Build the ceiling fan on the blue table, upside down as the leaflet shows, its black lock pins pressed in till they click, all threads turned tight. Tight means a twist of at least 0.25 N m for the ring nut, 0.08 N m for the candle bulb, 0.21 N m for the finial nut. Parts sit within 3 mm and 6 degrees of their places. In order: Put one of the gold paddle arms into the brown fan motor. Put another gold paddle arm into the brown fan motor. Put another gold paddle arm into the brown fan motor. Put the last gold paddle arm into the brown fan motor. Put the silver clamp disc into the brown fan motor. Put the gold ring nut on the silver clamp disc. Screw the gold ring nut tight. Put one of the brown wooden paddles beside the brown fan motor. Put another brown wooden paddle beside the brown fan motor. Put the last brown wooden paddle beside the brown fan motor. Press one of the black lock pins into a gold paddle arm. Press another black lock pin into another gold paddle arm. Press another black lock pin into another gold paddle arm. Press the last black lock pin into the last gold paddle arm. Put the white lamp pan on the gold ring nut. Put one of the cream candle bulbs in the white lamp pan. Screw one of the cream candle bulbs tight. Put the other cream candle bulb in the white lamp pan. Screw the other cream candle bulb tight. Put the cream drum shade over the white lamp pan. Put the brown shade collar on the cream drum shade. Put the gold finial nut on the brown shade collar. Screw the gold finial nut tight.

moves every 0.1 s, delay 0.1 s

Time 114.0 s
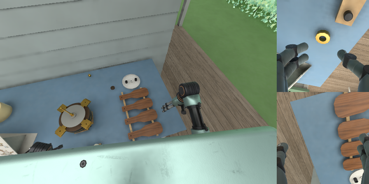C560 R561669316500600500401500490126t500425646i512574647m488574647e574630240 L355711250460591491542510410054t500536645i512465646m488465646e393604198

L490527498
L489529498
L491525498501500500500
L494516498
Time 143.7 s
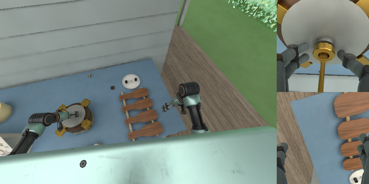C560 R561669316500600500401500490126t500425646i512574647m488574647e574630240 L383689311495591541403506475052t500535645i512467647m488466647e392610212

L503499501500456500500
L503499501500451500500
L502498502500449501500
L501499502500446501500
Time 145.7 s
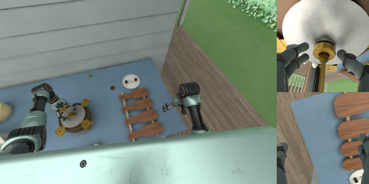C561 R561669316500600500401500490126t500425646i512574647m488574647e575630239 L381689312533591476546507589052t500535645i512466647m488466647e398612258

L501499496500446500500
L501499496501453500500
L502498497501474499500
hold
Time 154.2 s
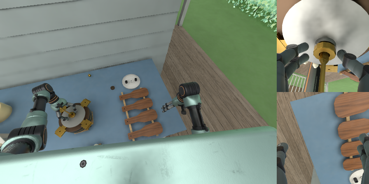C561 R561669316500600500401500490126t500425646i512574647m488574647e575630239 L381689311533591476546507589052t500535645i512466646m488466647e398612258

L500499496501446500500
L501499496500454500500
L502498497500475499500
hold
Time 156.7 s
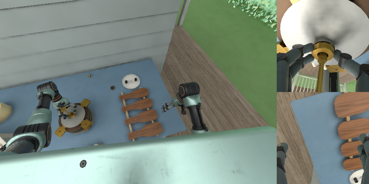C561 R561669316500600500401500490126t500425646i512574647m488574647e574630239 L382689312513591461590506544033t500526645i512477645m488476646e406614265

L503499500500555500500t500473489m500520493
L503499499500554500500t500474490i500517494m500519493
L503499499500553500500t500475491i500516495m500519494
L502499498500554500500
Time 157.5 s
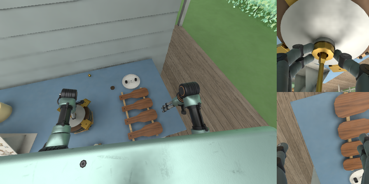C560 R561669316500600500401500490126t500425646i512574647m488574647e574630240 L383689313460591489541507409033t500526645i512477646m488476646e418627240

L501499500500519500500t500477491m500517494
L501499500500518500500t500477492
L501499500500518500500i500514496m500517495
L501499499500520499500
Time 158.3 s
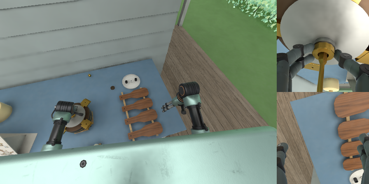C560 R561669316500600500401500490126t500425646i512574647m488574647e574630240 L383689312465591523458506409033t500527645i512478646m488477646e408622219

L500499498500551499500i500512496
L500500498500547500500m500514495
L500499498500544500500t500479493
L500499499499540500500
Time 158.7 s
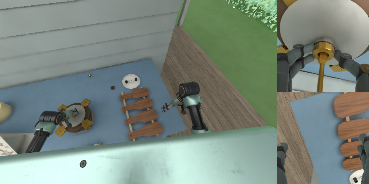C560 R561669316500600500401500490126t500425646i512574647m488574647e575630241 L383689312490591540408506462033t500527645i512478646m488477646e394611213

L500499499499538500500t500478492
L500499499500537500500
L500499499500537500500
L500499499500538500500
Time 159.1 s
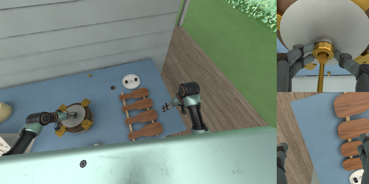C560 R561669316500600500401500490126t500425646i512574647m488574647e575630240 L383689312513591539402506518033t500527645i512478646m488477646e387607216

L500499500500540500500
L500499500500542500500t500477492i500513496m500515495
L501499500500537500500
L502499499500520500500
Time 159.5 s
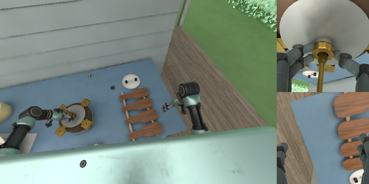C560 R561669316500600500401500490126t500425646i512574647m488574647e575630240 L382689312533591526429506570033t500527645i512477646m488476646e388609227

hold
hold
Lt500481493i500512496m500514496
L502499498499500501500t500492498i500505499m500506499
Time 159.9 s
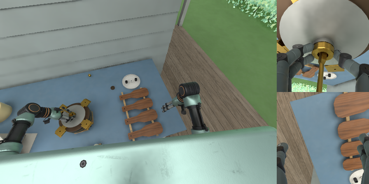C560 R561669316500600500401500490126t500425646i512574647m488574647e575630240 L382689312535591522436506577033t500527645i512477646m488476646e388609228

L502499498499499501500t500501500i500499500m500499500
L502499498500496500500t500502500i500498500m500498500
L503500498500484500500t500502500i500497500m500497500
L503500497500470501500t500503500i500496500m500496500
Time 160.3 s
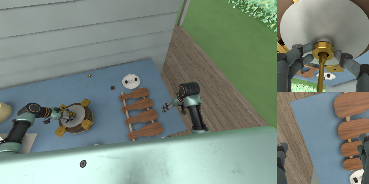C561 R561669316500600500401500490126t500425646i512574647m488574647e575630240 L382689312534591524431506572038t500530645i512475646m488474646e387609225

L503499497500464500500t500506500i500492500m500493500
L503498497500462500500t500507500
L503499499500463500500t500505500m500495500
L503499500501465500500t500501500
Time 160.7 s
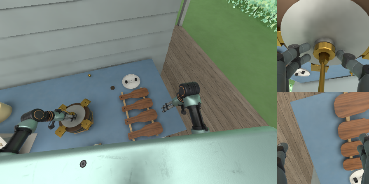C560 R561669316500600500401500490126t500425646i512574647m488574647e575630240 L383689311516591537404506528051t500536645i512468646m488468646e387607216

L502499500501478500500t500499500
L501499499500492500500
hold
hold
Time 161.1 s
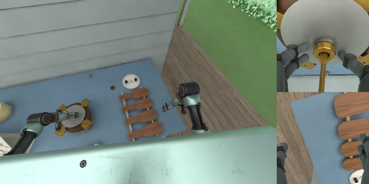C560 R561669316500600500401500490126t500425646i512574647m488574647e574630240 L383689312506591541400506501053t500536645i512467646m488466646e389608214

Lt500496500i500503500m500504500
L500499499500501500500t500488500i500510500m500511500
Lt500492499i500506500m500506500
L501498499500501500500t500498500i500501500m500501500
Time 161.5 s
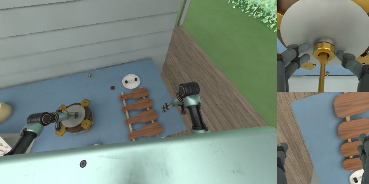C560 R561669316500600500401500490126t500425646i512574647m488574647e574630240 L383689312506591541400506502041t500530646i512472646m488472646e389608214

L502498499500502500500t500499499i500501500m500501500
L501499499500502500500t500485496i500510498m500510498
L501499499501506500500t500472490i500520494m500520494
L501498499501510500500t500466485i500524491m500524491
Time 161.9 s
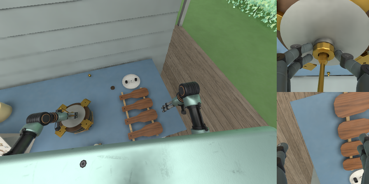C560 R561669316500600500401500490126t500425646i512574647m488574647e575630240 L383689312508591540400506505035t500528645i512476646m488476646e388608214

L501498499500513500500t500470487i500520493m500521492
L502498499500514500500t500471488m500521493
L502498498500513500500t500473489m500520493
L502498498500513500500t500473490i500519494
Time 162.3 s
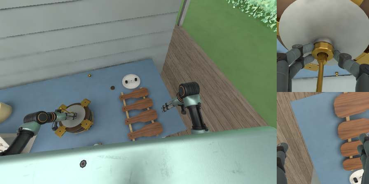C561 R561669316500600500401500490126t500425646i512574647m488574647e575630240 L383689311515591539403506523032t500526644i512477645m488477646e387607216

L502498498500514500500t500474490m500519493
L502498498500514500500i500518494
L502498498500514500500t500475491m500518494
L502498498500514500500t500476491
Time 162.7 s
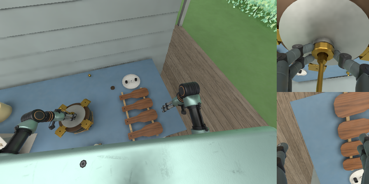C561 R561669316500600500401500490126t500425646i512574647m488574647e575630240 L382689312522591535409506541032t500526644i512476646m488477646e387607219

L501498498500514500500
L501498497500514500500i500518494m500516494
L501498497500515500500t500477492
L501498497500515500500i500517494
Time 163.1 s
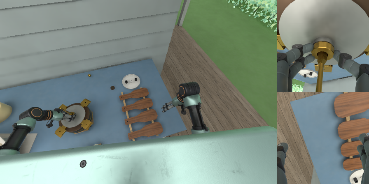C561 R561669316500600500401500490126t500425646i512574647m488574647e575630240 L382689312528591530418506557033t500526644i512476646m488477646e387608222

L501498497500515500500
L501498497500514501500
hold
L501499497500505500500t500478493i500517495m500515495
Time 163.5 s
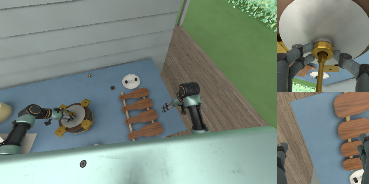C561 R561669316500600500401500490126t500425646i512574647m488574647e575629239 L382689312533591525429506570033t500526644i512476646m488477646e387609226

hold
L501498496500502500500
hold
Lt500479493i500516495m500514495
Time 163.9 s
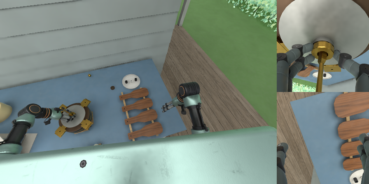C561 R561669316500600500401500490126t500425646i512574647m488574647e575630239 L382689312533591525430506571033t500526645i512476646m488477646e387609226

L501498499500500500500
hold
Lt500480493
hold
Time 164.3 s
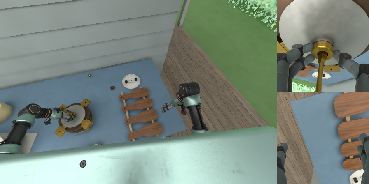C561 R561669316500600500401500490126t500425646i512574647m488574647e575630240 L382689312533591525429506570033t500526645i512476646m488477646e387609226

L501499499500500500500
hold
hold
hold
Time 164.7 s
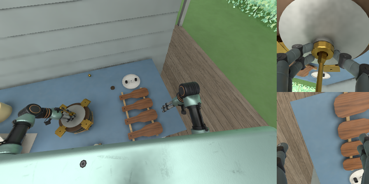C560 R561669316500600500401500490126t500425646i512574647m488574647e575630240 L382689312533591525429507570033t500526645i512476646m488477646e387609226

Lt500481494i500515495m500513495
L501499498500502500500t500491498i500507498m500507498
L501499497500503501500t500501500i500500501m500500501
L501499497500501501500t500502500i500499500m500498500
L501499497500497500500t500502500i500497500m500497500
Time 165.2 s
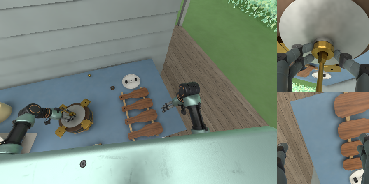C561 R561669316500600500401500490126t500425646i512574647m488574647e575630240 L382689312533591525429506571037t500529645i512475647m488476647e387609226

L502499497500484500500t500503500i500496500m500496500
L503499497500470500500t500506500i500492500m500491500
L503499498500464500500t500507500
L503498499501463500500t500504500
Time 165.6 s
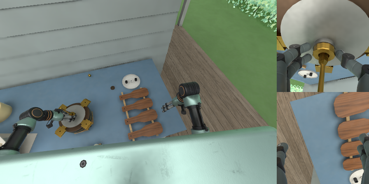C560 R561669316500600500401500490126t500425646i512574647m488574647e575630240 L382689311522591534409506541049t500534645i512468647m488468647e387607219

L503498500501462500500t500501500
L503499500500464500500
L502499500500478500500
hold
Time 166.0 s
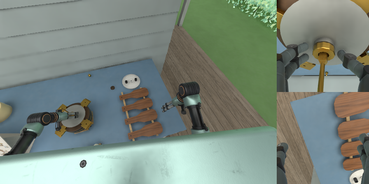C560 R561669316500600500401500490126t500425646i512574647m488574647e574630240 L383689312503591541400506495053t500536645i512466647m488466647e389609214

hold
hold
L501499498t500492500i500508500m500509500
L501499498t500497500i500503500m500503500
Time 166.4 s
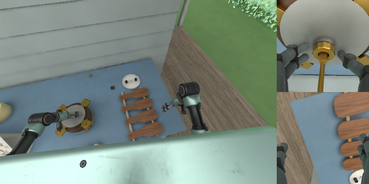C560 R561669316500600500401500490126t500425646i512574647m488574647e575630240 L383689312503591541400506494049t500534645i512468647m488468647e390608213

L501499499500501500500t500486497i500511498m500511498
L501499499t500495500i500505500m500505500
L501499499500501500500t500501500i500504500m500505500
L502499499501502500500t500494499i500503499m500504499
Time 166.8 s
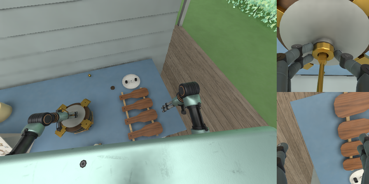C560 R561669316500600500401500490126t500425646i512574647m488574647e575630240 L383689312504591541400506495038t500529645i512475646m488475646e390608213

L501499499501506500500t500480494i500513496m500513496
L501499499500511500500t500468487i500522492m500521492
L501498499500513500500t500468486i500522492m500522492
L501498499500513500500i500523492m500522492
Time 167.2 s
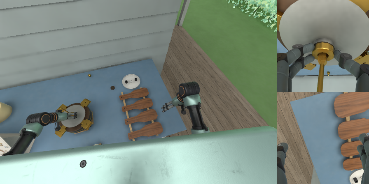C560 R561669316500600500401500490126t500425646i512574647m488574647e575630240 L383689312509591540401506508033t500526644i512477645m488477646e388607214

L501498499500513500500t500471488i500522492m500521492
L502498498500513500500t500473489i500521493m500520493
L502498497500514500500t500474490m500519493
L501499497500515500500i500521493
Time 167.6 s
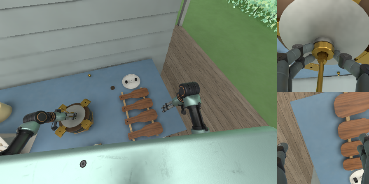C561 R561669316500600500401500490126t500425646i512574647m488574647e575630240 L382689312516591538404506526032t500526644i512476646m488478646e387607216

L501499497500515500500t500475491i500520493m500517494
L501499497500514500500t500476491
L501499497500514501500i500520493
L501499497500515501500t500477492m500516494
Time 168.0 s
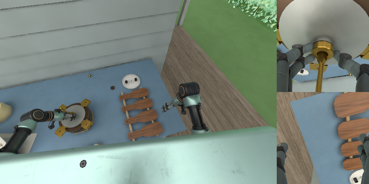C561 R561669316500600500401500490126t500425646i512574647m488574647e575630240 L382689312523591535410506543033t500526644i512476646m488478646e386607219

L501500497500516500500
L500500495499515500500
L500500495499514501500m500513496
L499500495499513501500t500478493m500510497
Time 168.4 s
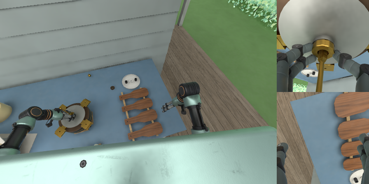C561 R561669316500600500401500490126t500425646i512574647m488574647e574630239 L382689312530591530421506560031t500526644i512476646m488481645e387608223

L499500494499509501500i500519493
Lt500479493m500509497
Lt500480494i500518494m500508498
Lt500481494m500507498
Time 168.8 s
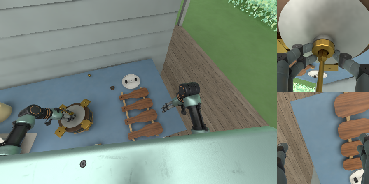C561 R561669316500600500401500490126t500425646i512574647m488574647e574629239 L382689312531591527425506566031t500526645i512475647m488481645e387609224

L500499498500500500500t500482494i500517494m500506498
hold
hold
hold
L501499499500500500500
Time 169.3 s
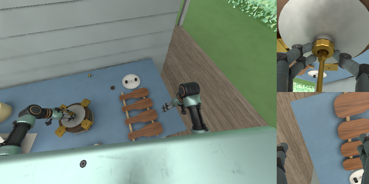C561 R561669316500600500401500490126t500425646i512574647m488574647e575630240 L383689313532591528425506565031t500526645i512475647m488481645e387609225

hold
hold
hold
hold
L500499496t500492498i500508498m500503499
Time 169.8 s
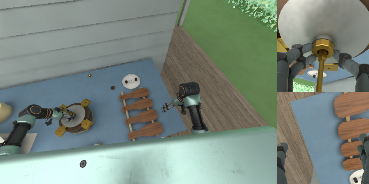C561 R561669316500600500401500490126t500425646i512574647m488574647e575630240 L383689313532591528424506565031t500526645i512475647m488481645e387609225

L499500494499501501500t500501500i500499500m500499500
Lt500501500i500498500m500498500
L499500495499497501500t500502500i500497500m500497500
L500501495500483500500t500502500i500496500m500497500
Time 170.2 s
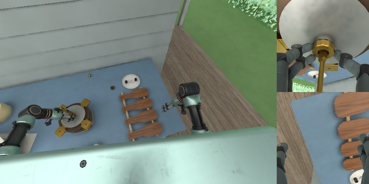C561 R561669316500600500401500490126t500425646i512574647m488574647e574630240 L382689312531591528424506565036t500529645i512474647m488478645e387608224

L501500496500470500500t500506500i500493500m500490501
L503499497500464500500t500507500m500488501
L504498500500462500500t500505500m500490501
L504499501500462500500t500501500m500496500
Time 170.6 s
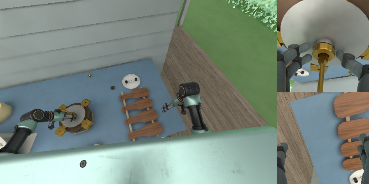C560 R561669316500600500401500490126t500425646i512574647m488574647e575630240 L383689311517591537404506527051t500535645i512467647m488468646e387607216

L503499501501464500500
L502498500501477500500
hold
hold
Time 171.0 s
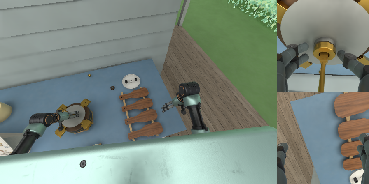C560 R561669316500600500401500490126t500425646i512574647m488574647e574630240 L383689312500591542401506486053t500536645i512466647m488466646e390609213

hold
L501500499t500492500i500509500m500508500
L501500499500501500500t500497500i500503500m500502500
Lt500486497i500511498m500511498
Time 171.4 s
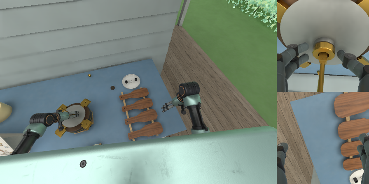C560 R561669316500600500401500490126t500425646i512574647m488574647e575630240 L383689312500591541401506486045t500532645i512470647m488469646e391609213

L501499499500501500500t500495500i500505500m500504500
L501499499500501500500t500501501i500505501m500504501
L502498499500502500500i500502501m500503501
L501499499500506500500t500487496i500508497m500508498
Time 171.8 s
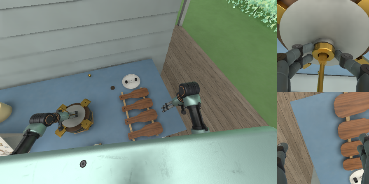C560 R561669316500600500401500490126t500425646i512574647m488574647e575630240 L383689312501591541401507488038t500530646i512476647m488474646e391609213

L500499499500511500500t500474490i500517493m500517494
L500499499500513500500t500469487i500521491m500520492
L500498499500513500500t500472489i500519493m500519493
L501498499500513500500i500520493m500520493
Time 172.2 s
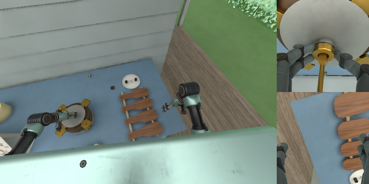C560 R561669316500600500401500490126t500425646i512574647m488574647e575630240 L383690311507591540400507503033t500527644i512478646m488477646e389608214

L501498500501514500500t500473490
L501498501501514501500t500474490i500519493m500519493
L501498501501514501500t500475491i500518494
L502498502501514500500
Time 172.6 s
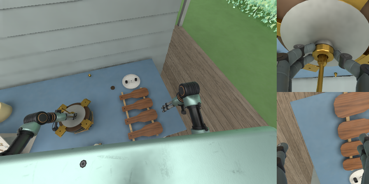C560 R561669316500600500401500490126t500425646i512574647m488574647e575630241 L382690311514591538402507521033t500527644i512478646m488476646e387607216

L502498502501515500500t500476492i500517494
L502498502501515500500t500477493m500520493
L502498501500515500500i500516494m500519493
L502498500500514500500t500478493
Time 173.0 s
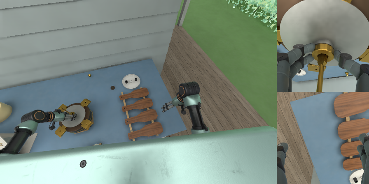C560 R561669316500600500401500490126t500425646i512574647m488574647e575630240 L382690311522591535408507540033t500527644i512478646m488476646e387607219

L502498499501514500500i500516495m500517494
L501498499501514500500t500479493
L502498499500513500500
L503498500500509500500i500516495
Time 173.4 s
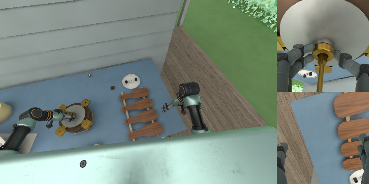C560 R561669316500600500401500490126t500425646i512574647m488574647e575630240 L382689311528591530417507556033t500527645i512478646m488476646e387608223

Li500515495m500516494
hold
Lt500480494i500513496
L502498499500500500500
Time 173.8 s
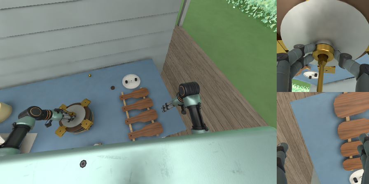C560 R561669316500600500401500490126t500425646i512574647m488574647e575630240 L382689311529591529420507560033t500527645i512479646m488476646e387608223

hold
hold
hold
L501499499500500500500
hold
